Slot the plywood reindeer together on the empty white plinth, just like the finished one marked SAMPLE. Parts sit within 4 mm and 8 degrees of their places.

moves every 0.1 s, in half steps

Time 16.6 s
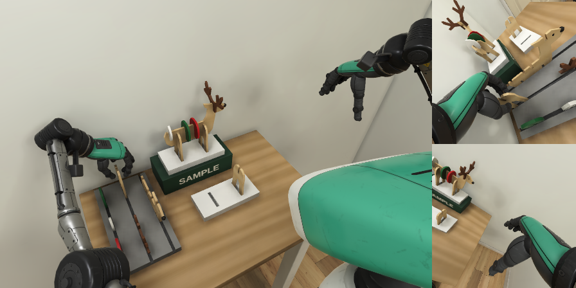C543 R579604394500600500458501591096t515488623i521606624m504606625r487607622l472604602e647617366 L433658383497599511412503453017t515469624i524438625m507438625r490460566l478461560e448631298

L500508500i500505500m500505500
Lt500496500i500505500m500505500
Lt500496500i500505500m500505500
Li500505500m500505500
Lt500496500i500505500m500506500
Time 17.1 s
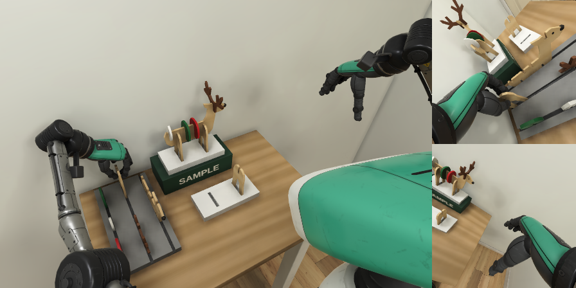C543 R579604394500600500458501591096t515488623i521606624m504606625r487607622l472604602e647617366 L433659383497599511412503453005t515464624i524445626m507445626r490460566l478461560e449631298

Lt500500499m499501500
L501500498t500495498i499502499m499502498l501500499
Lt501492497i499502498m499502497r500500497l501500497
Li499501499
L500494500t501492498i499502499m500503499r500500497
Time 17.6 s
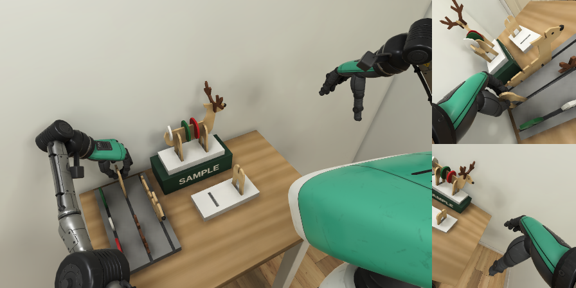C543 R579604394500600499458501591096t515488623i521606624m504606625r487607622l472604602e647617366 L433659383497599511412503453003t515463624i524445625m506445625r490460563l479461557e448632298

L500484500i499503499r500500497l501500497
L503468499t501494499i499504499
L506446499r500500497e496472502
L521430498r500500497l500499498
L549424492
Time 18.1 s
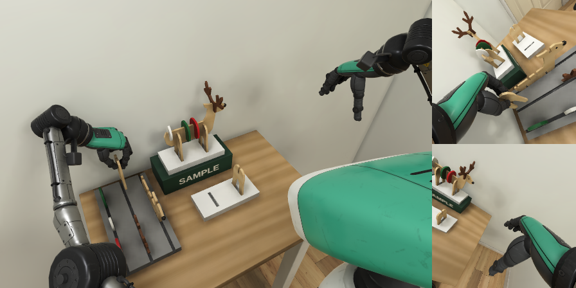C543 R579604394500600499458501591096t515488623i521606624m504606625r487607622l472604602e647618366 L437647383497599511412503453003t515463624i524446626m506446625r491460559l479461554e448627299

L574432490
L591446487501500498500t500493498r499499499l500499499
L599464486
L602478485
L607488486r500498499l500499499
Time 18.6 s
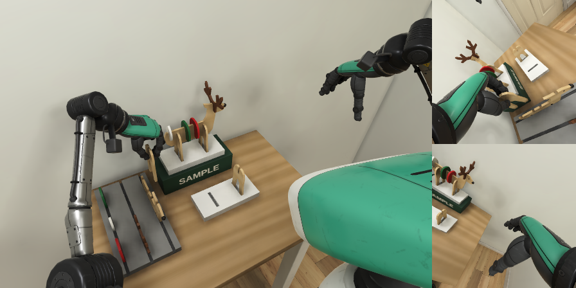C543 R579604394500600499458501591096t515488623i521606624m504606625r487607622l472604602e647618366 L462635380496599512412502453003t515463624i524446626m506446625r490459558l479459553e446631295

L608494484e502518494
L608502484501500498500e502516497
L606510483
L602522485
L597538486
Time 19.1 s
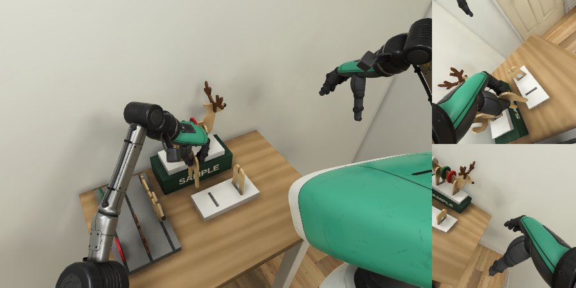C543 R579604394500600499458501591096t515488623i521606624m504606625r487607622l472604602e647617366 L490638376496599512412503452003t515463624i524446626m506446625r490457557l478459552e448636295

L581552488
L556560492
L531554494
L512542496
L504524498
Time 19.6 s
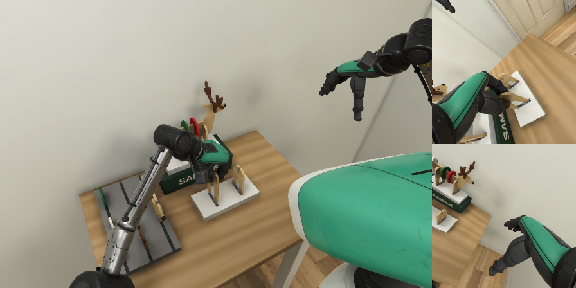C543 R579604394500600500458501591096t515488623i521606624m504606625r487607622l472604602e647617366 L501652375496599512412503452003t515463624i524446626m506446625r490457557l478459552e450644294

hold
L500502500
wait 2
L500500500
L500504500499498497500
L500510500
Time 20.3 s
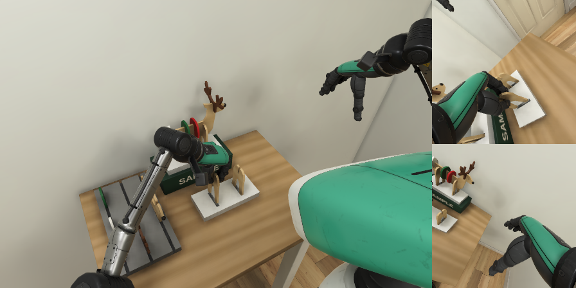C543 R579604394500600500458501591096t515488623i521606624m504606625r487607622l472604602e647617366 L501653375497599512412503452003t515463624i524446626m506446625r490457557l478459552e450645293

L497512501499500497500
L497510501499500497500
L500510500
L500510500
L500510500
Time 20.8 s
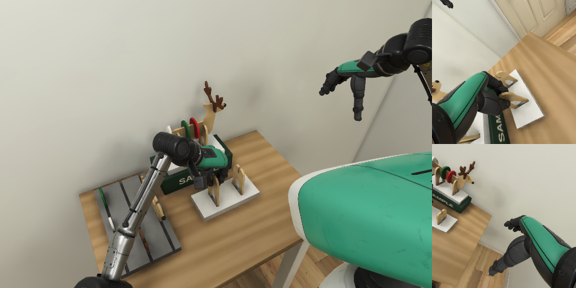C543 R579604394500600500458501591096t515488623i521606624m504606625r487607622l472604602e647617366 L501656375499599511413505452003t515463624i524446626m506446625r490457557l478459552e450647292

L500510500
L501510498
L501510498
L500512500
L500508500
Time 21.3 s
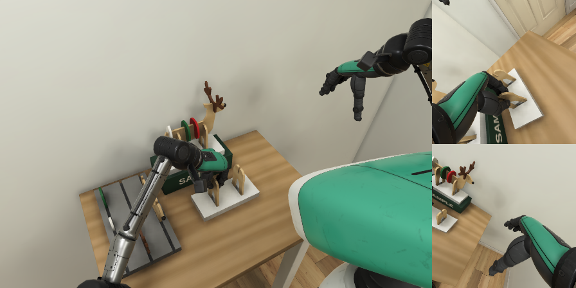C543 R579604394500600500458501591096t515488623i521606624m504606625r487607622l472604602e647617366 L501659375499599511413505452003t515463624i524446626m506446625r490457557l478459552e450648291

hold
hold
Lt500496499i500502499m500502499
Lt500499500i500501500m500501500
Lt500501500i500499500m500499500
Lt500501500i500498500m500498500
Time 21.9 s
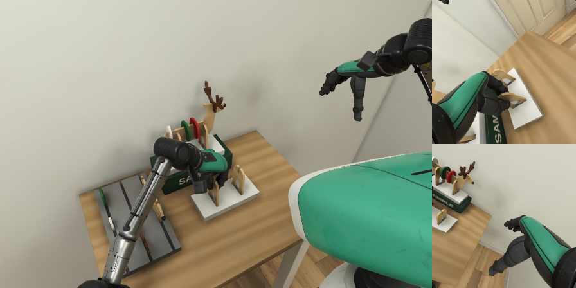C543 R579604394500600500458501591096t515488623i521606624m504606625r487607622l472604602e647617366 L501660375499599511413505451005t514464625i524445626m506445626r490457557l478459552e450648291

Lt500502500i500498500m500498500
Lt500502500i500497500m500497500
Lt500506500i500493500m500493500r500501502l500501501
Lt501505500i500493500m500493500r500500503l500500503
Lr500500504l500500504
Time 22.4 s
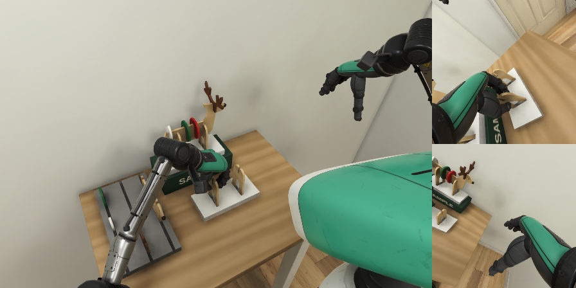C543 R579604394500600500458501591096t515488623i521606624m504606625r487607622l472604602e647617366 L501660375499599511413505451018t515470625i524438626m506437626r490458559l478459554e450648291

Lr500500504l500501503
Lr500500503l500501502
L500490500l500500502
L500476500r500500502l500500502
L500454500
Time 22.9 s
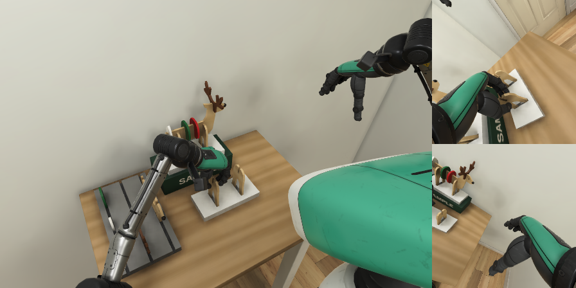C543 R579604394500600500458501591096t515488623i521606624m504606625r487607622l472604602e647617366 L501657375499599511413505451019t515470625i524436626m506436626r490458564l478460557e450648291

L494438498503500499500t500499500m500501500
L472430498r500501501l501500501
L447442495503500502500i500501500
L422474493503500502500
L408508493504502501500t500499500r500501501l500501501e475494459
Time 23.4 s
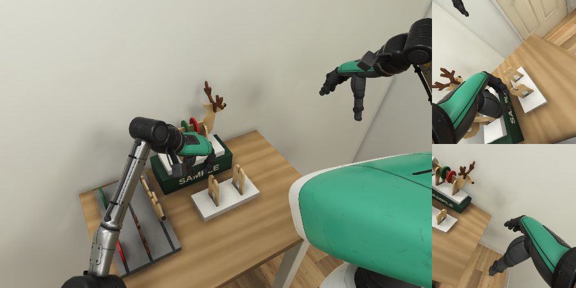C543 R579604394500600499458501591096t515488623i521606624m504606625r487607622l472604602e647617366 L488644374498599515413506452018t515469625i524437626m506437626r490459565l479460559e447642291

L405530493504502501500
L406538491504500501500i500501500m500501500
L411544492503500502500
L412544493503500502500t500498499i500502499m500501499
L424540494504500501500t500499500i500501500m500501500
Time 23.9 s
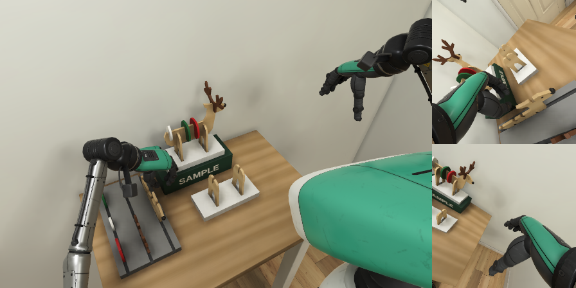C543 R579604394500600500458501591096t515488623i521606624m504606625r487607622l472604602e647617366 L463655372498598519412507453014t515468624i524439625m506438625r490460566l478461559e443643279

L441536494504500501500
L463528497503500502500
L481520499
L493510500
hold
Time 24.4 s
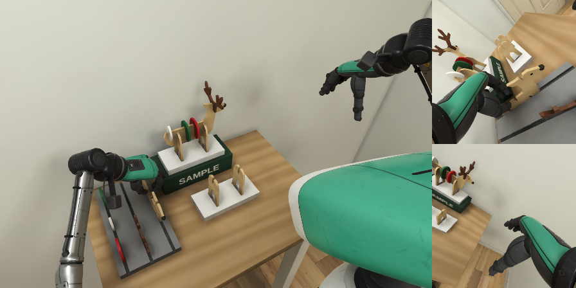C543 R579604394500600500458501591096t515488623i521606624m504606625r487607622l472604602e647617366 L456661372497598521412508453014t515468624i524439626m506439626r490460566l478461559e442645276

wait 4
L501498498
hold
L500498500
hold
hold
L500508500
L499518502
L497526501
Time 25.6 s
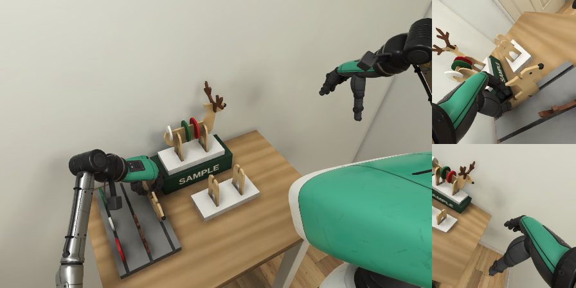C543 R579604394500600500458501591096t515488623i521606624m504606625r487607622l472604602e647617366 L456662372497598521412508453014t515468624i524439626m506439626r490460566l478461559e442645276

L498526499t500497500i500504500m500503500
L500520500t500495500i500506500m500506500
L500512500503502499500i500506500
Lt499495500i500507500m500506500
L501502498500500500500t499495500i500506500m500506500
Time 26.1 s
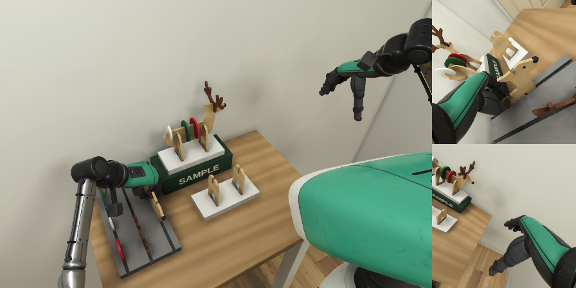C543 R579604394500600500458501591096t515488623i521606624m504606625r487607622l472604602e647617366 L456667372498598522412508454004t515464625i524445626m506444626r490460566l478461559e443647274

Lt500497499i499502499m500502499
L500500500t501492497i499503498m500502498r500500498l501500498
Li499503497r500500497
Lt502491497l501500497
Lr500500497
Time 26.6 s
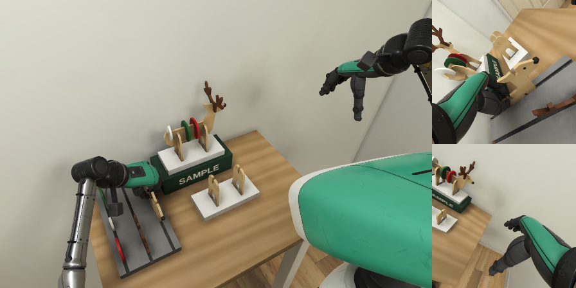C543 R579604394500600499458501591096t515488623i521606624m504606625r487607622l472604602e647617366 L456667372498598522412508453003t515463624i524446626m507445625r490460563l479461557e443647274

Lt501493498r500500497l500500498
Ll500500498
L500492500r500500497l500499498
L500486500
L501474498t501493498r500499498l500499498
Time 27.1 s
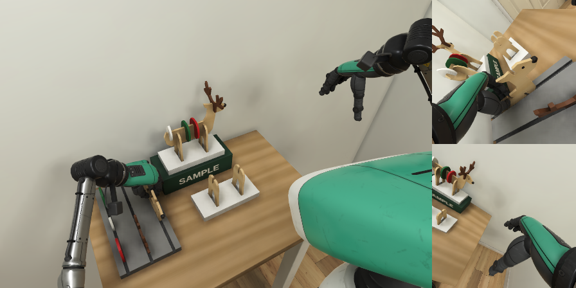C543 R579604394500600500458501591096t515488623i521606624m504606625r487607622l472604602e647617366 L456666372497598522412508453003t515463624i524445625m507445625r490460559l479460554e443647275

L503462499500498500500
L504450501500494500500
L506444502500486500500m499503498r499499499l500499499
L513442502500476500500
L520444502500466500500e488478492
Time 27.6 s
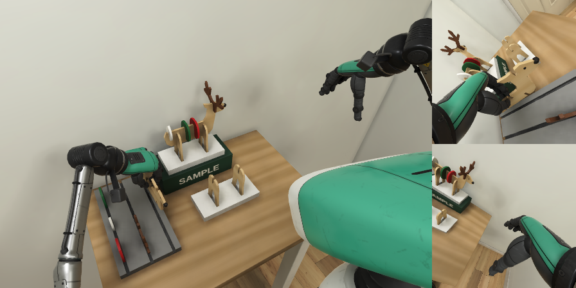C543 R579604394500600499458501591096t515488623i521606624m504606625r487607622l472604602e647617366 L457653372495598521417508444003t515463624i524445625m506445625r490458558l478459552e441643276

L529448503500462500500
L534452504500460500500
L542456507501462498500
L546462507501462498500
L552470506500462500500
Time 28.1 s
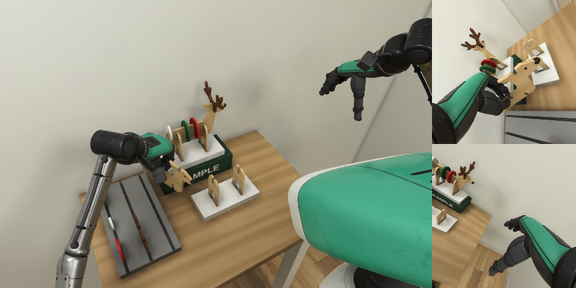C543 R579604394500600500458501591096t515488623i521606624m504606625r487607622l472604602e646618366 L467641373489598518442508419003t515463624i524445625m506445625r490458558l478459552e440639277

L555476509500460500500
L558480508500460500500
L558484508500462500500
L559488509500462500500
L559492509500462500500
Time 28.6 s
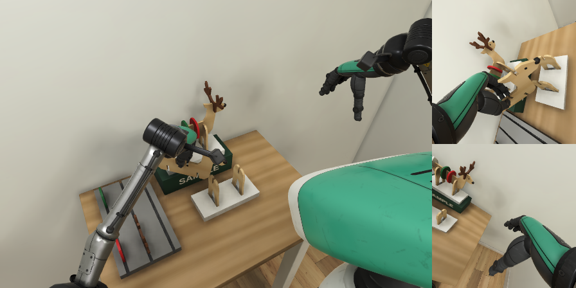C543 R579604394500600500458501591096t515488623i521606624m504606625r487607622l472604602e646618366 L482636376483598512475508403003t515463624i524445625m506445625r490458558l478459552e443636288

L560494508500462500500
L560496508500460500500
L559496509500460500500t502493498m500502500
L558496511500462500500e543476561
L559498509500462500500e539460556
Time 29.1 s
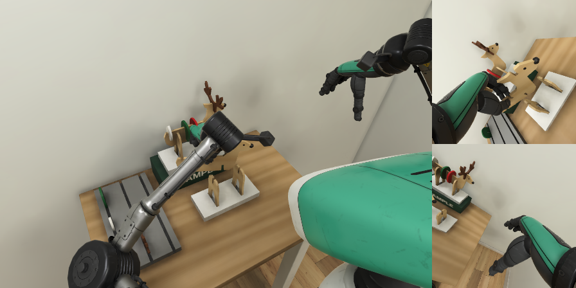C543 R579604394500600500458501591096t515488623i521606624m504606625r487607622l472604602e646618366 L498635378480598505512507401003t515463624i524445625m506445625r490458558l478459552e453633304

L558500508500462500500e538448550
L550504508500462500500e538444543
L539504507500462500500e536446537
L525506505500472500500e526462525
L513508502500482500500e517480514
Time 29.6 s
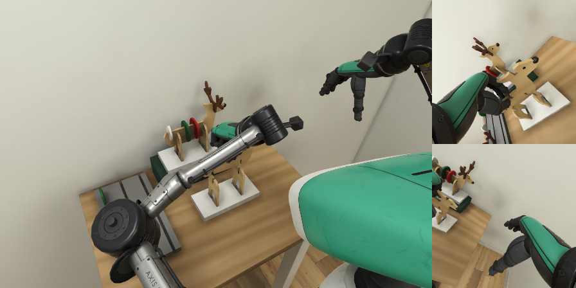C543 R579604394500600499458501591096t515488623i521606624m504606625r487607622l472604602e646618367 L510637380479598498543507410003t516463624i524445625m506445626r490458558l478459552e462620315

L504504501e508490506
L503500499501498498500
hold
L500498500500500500500
hold
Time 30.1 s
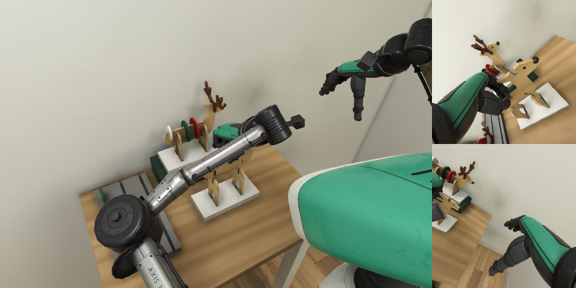C543 R579604394500600500458501591096t515488623i521606624m504606625r487607622l472604602e647618366 L510637380480598497547507412003t516463624i524445625m506445626r490458558l478459552e463618315

L500504500497498501500
L498508499494498501500e502492501
L497510501494498501500e500490500
L499510502e497494498
L501512498e497498498
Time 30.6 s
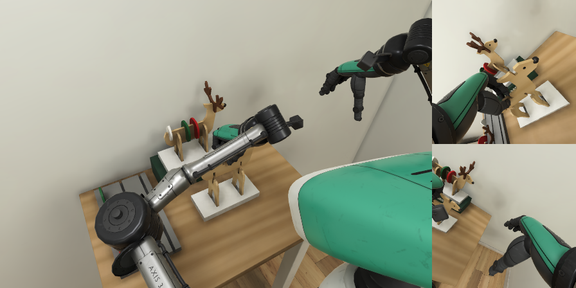C543 R579604394500600500458501591096t515488623i521606624m504606625r487607622l472604602e647618366 L510639380479598494548505413003t516463624i524445625m506445626r490458558l478459552e463617316

L501510498i498504499m500503498e495498497
L500510500e495498497
L500510500e495498497
L501510498e495498497
L501510498e497498498
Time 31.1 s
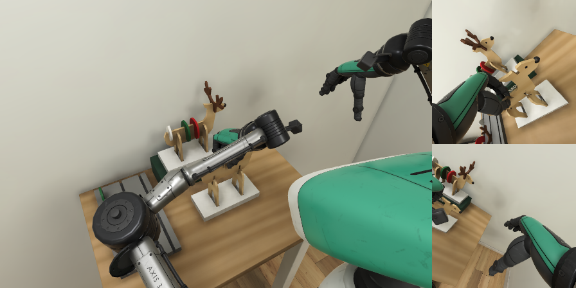C543 R579604394500600499458501591096t515488623i521606624m504606625r487607622l472604602e646618367 L510642380480598494548505413003t516463624i523445626m506445625r490458558l478459552e463616315

L498510499e497498498
L498510499e497498498
L500510500e497498498
L500512500e498498496
L501512498e498498496
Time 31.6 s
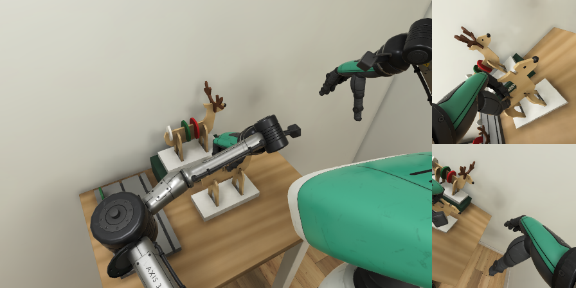C543 R579604394500600499458501591096t515488623i521606624m504606625r487607622l472604602e647618366 L510646380479598494548505413003t516463624i523445626m506445625r490458558l478459552e462616314

L501510498e497498498
L500512500e497500498
L500498500
L498492499
hold
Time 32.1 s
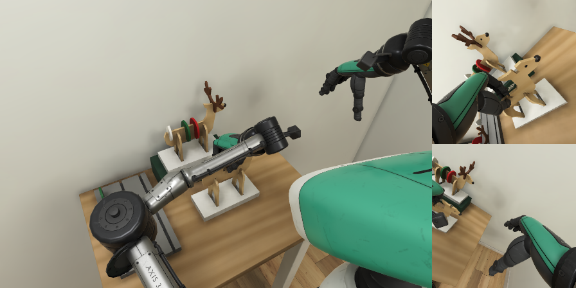C543 R579604394500600499458501591096t515488623i521606624m504606625r487607622l472604602e647617366 L510646380479598494548505413003t516463624i523445625m506445625r490458558l478459552e462615314

hold
hold
Lt500493498i500504499m500502500
L500500500501500498500
L498500499502502494500
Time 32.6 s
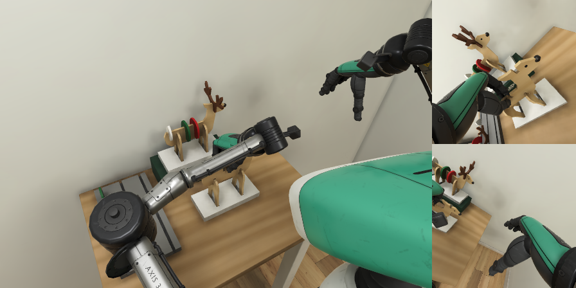C543 R579604394500600499458501591096t515488623i521606624m504606625r487607622l472604602e647617366 L510646380480598494548505413003t516462624i524445626m507445625r490458558l478459552e462615314

L496504499501504491500e486500488
L496508499
L498510499
L500498500
hold
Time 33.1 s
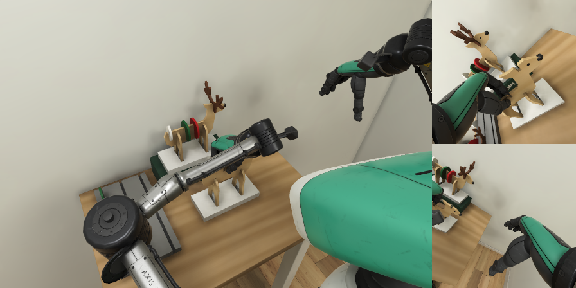C543 R579604394500600499458501591096t515488623i521606624m504606625r487607622l472604602e647617366 L510647380484599495547503412003t516462624i524445626m507445626r490458558l478459552e460615312

Lt499493497
hold
hold
hold
hold
L498500499
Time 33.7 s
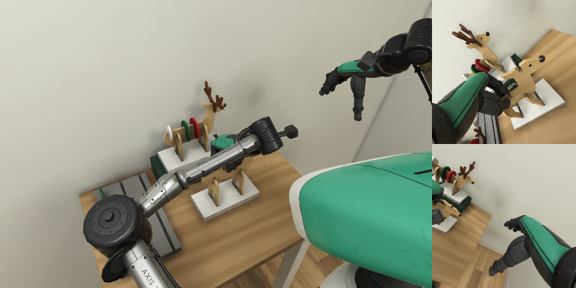C543 R579604394500600500458501591096t515488623i521606624m504606625r487607622l472604602e647617366 L510647380484599495547503412003t516462624i524445626m507445626r490458558l478459552e460615312

L496498495506498495500
L493496493513496487500
L495500494511498488500
L498506496
L501510498
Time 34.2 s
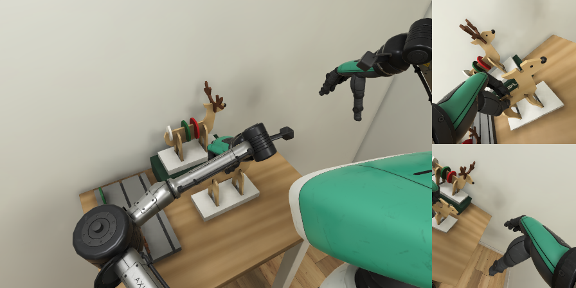C543 R578604394500600500458501591096t515488623i521606624m504606625r487607622l472604602e647617366 L509647379490600501549506413002t515462624i524446626m507445626r490458558l478459552e456618309

L503512499
L502512501
L500498500t500494498m499503498
hold
hold
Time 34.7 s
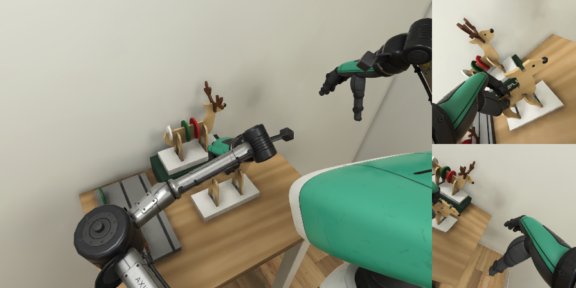C543 R579604394500600499458501591096t515488623i521606624m504606625r487607622l472604602e647617366 L509648380490599501549506413002t515462624i524445626m506445625r490458558l478459552e456618309

hold
hold
hold
hold
L498498499506498495500
L499496497511498488500
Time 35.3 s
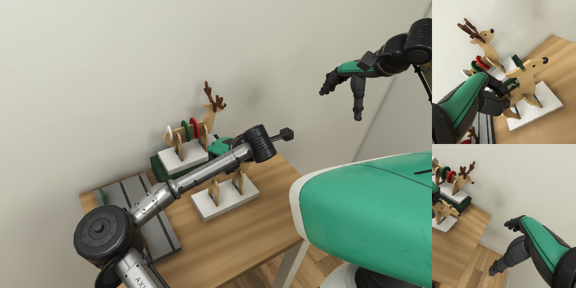C543 R579604394500600499458501591096t515488623i521606624m504606625r487607622l472604602e647617366 L509648380491600503549507413002t515462624i524445626m506445625r490458558l478459552e456619309

L499500497508498488500
L498508499
L500510500
L500512500
L501512498
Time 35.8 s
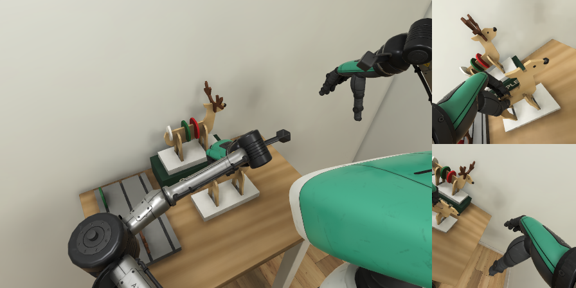C543 R579604394500600499458501591096t515488623i521606624m504606625r487607622l472604602e647617366 L509650380496600506550507414002t515462624i524445626m506445625r490458558l478459552e454621307

L501510498
L500510500
L500512500
L500512500
L500508500
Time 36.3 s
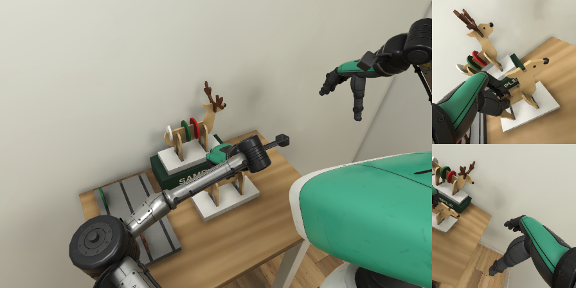C543 R579604394500600500458501591096t515488623i521606624m504606625r487607622l472604602e647617366 L509653380496600506550507414002t515462624i524445626m506445625r490458558l478459552e454623307

hold
Lt501494499i499505498
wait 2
Lt500497499i499503499m500502499
Lt500500499i499500500m500501500
Lt500501500i500499500m500499500
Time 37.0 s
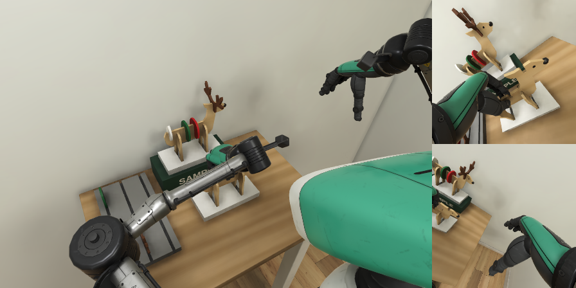C543 R579604394500600500458501591096t515488623i521606624m504606625r487607622l472604602e647617366 L509654380496600506550507414004t515463624i524445626m506444625r490458558l478459552e454623307

Lt500501500i500498500m500498500
Lt500502500i500498500m500497500
Lt500503500i500497500m500497500
Lt500506500i500492500m500494500r500500502l500501502
Lt500504500r500501504l500501504
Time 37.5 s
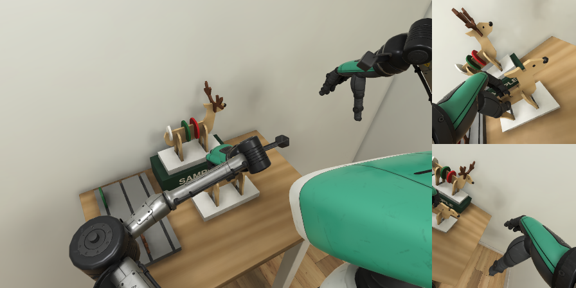C543 R579604394500600500458501591096t515488623i521606624m504606625r487607622l472604602e647617366 L509654380496600506550507414014t515468624i524439626m506439625r490458559l478459553e454623307

Lt500503500i500495500m500496500
Ll501501504
L499496497r500500502l501501503
L499490497r500500502l501501503
L500478500r500500502
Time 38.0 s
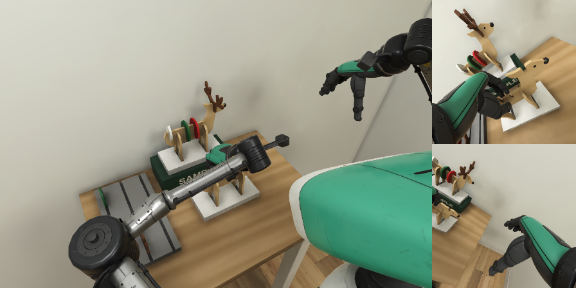C543 R579604394500600500458501591096t515488623i521606624m504606625r487607622l472604602e647617366 L509652380496600506550507414019t515470624i524436626m506436625r490459563l479461559e454622306

L499464502r500500502
L488460499500502500500r500500502
L465466495501508503500e477482474
L444476493501516506500i500501500e461486454
L435488492503526507500
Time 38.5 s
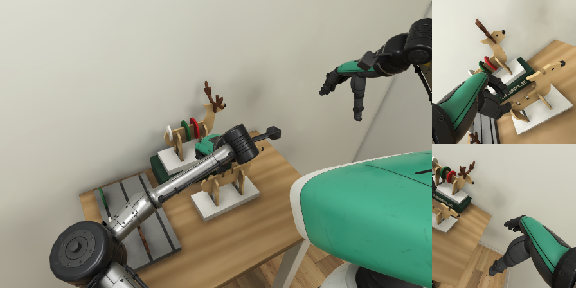C543 R579604394500600499458501591096t515488623i521606624m504606625r487607622l472604602e647617366 L501644379494600508543509410019t515470624i524437626m506436625r490459565l479461559e450618302

L434498491502534508500
L434504491502536508500
L434506491502536508500
L434508491502534508500
L434510491503534509500
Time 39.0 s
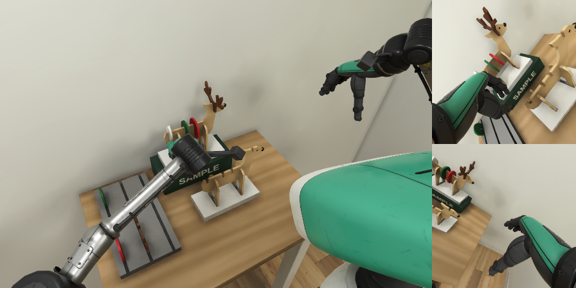C543 R579604394500600499458501591096t515488623i521606624m504606625r487607622l472604602e647617366 L482645377489599512510513401018t515470624i524437626m506436625r490459565l479461559e439621282

L434512491503536509500
L432510492503536509500t500499501m500501500
L432512492502534508500
L434514491502534508500t500499500
L434514491503536509500
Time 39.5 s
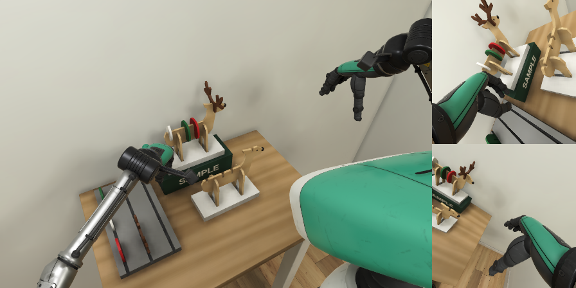C543 R579604394500600499458501591096t515488623i521606624m504606625r487607622l472604602e647617366 L464649374485597518476515404017t515469625i524437626m506437625r490459565l479461559e435622266

L432512492503536509500
L432514492503536509500
L432514492503536509500
L434514491503536509500e499498484
L432514490502534511500
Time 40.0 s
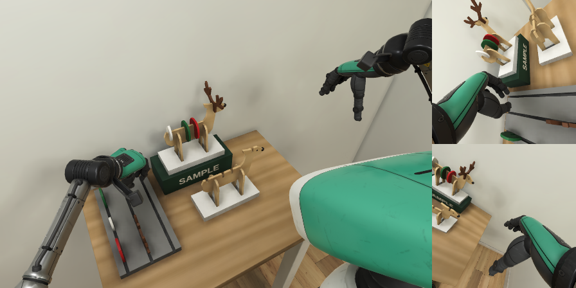C543 R579604394500600500458501591096t515488623i521606624m504606625r487607622l472604602e647617366 L446652372484595527445514418017t515469624i524437626m506437625r490459565l479461559e435623259

L432516492502534511500
L432518492500536510500
L434516491502536511500
L438518491502536511500
L446516494502536511500
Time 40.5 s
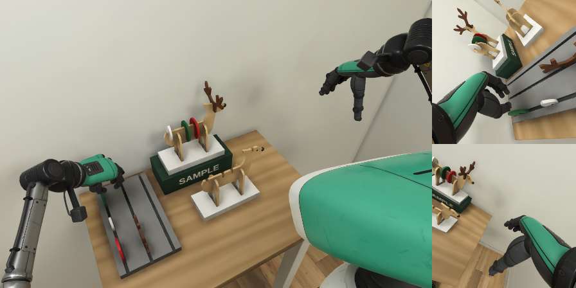C543 R579604394500600500458501591096t515488623i521606624m504606625r487607622l472604602e647617366 L428657370485593534420509440017t515469624i524437626m506437625r490459565l479461559e435625262

L459516496500532510500
L475512497500522507500
L488508497501512506500
L497504498501506503500
hold
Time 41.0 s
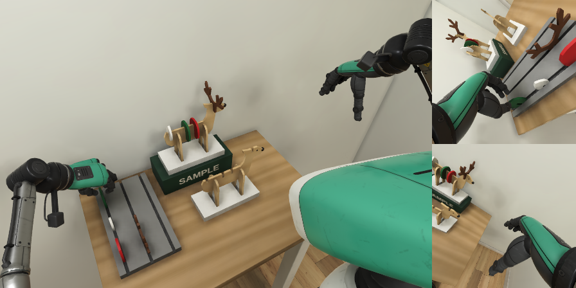C543 R579604394500600500458501591096t515488623i521606624m504606625r487607622l472604602e647617366 L424660370486592537412505453017t515469624i524437626m506437625r490459565l479461559e436626266

hold
hold
L496508502499498502500
L494518505
L495524504
L499520502t500498500i500504500m500503500
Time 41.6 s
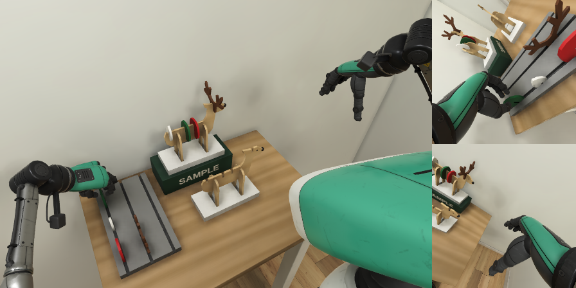C543 R579604394500600499458501591096t515488623i521606624m504606625r487607622l472604602e647617366 L422663370485592536412504452017t515469624i524437626m506437625r490459565l479461559e436627267

L501514498t500496500i500506500m500505500
L501508498t500496500i500506500m500505500
L500504500t500496500i500507500m500505500
Lt500496500i500507500m500505500
Lt500496500i500506499m500505500
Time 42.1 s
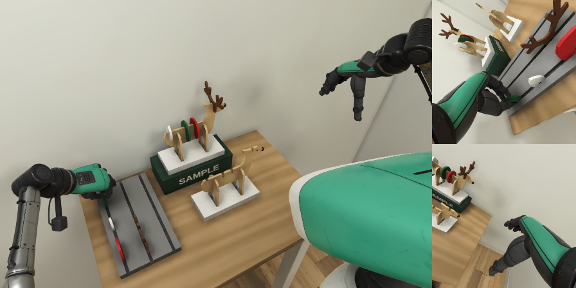C543 R579604394500600500458501591096t515488623i521606624m504606625r487607622l472604602e647617366 L423665371485592536412504452004t515464625i524446627m506445626r490459565l479461559e436628267

Lt500501500i500503499m500505500
Lt500495499i499504499m500501499
Lt501491497i498505498m500502498r500500497l500500498
Lt501490497m500501498
Lt501490497i499506498m500503498l501500497
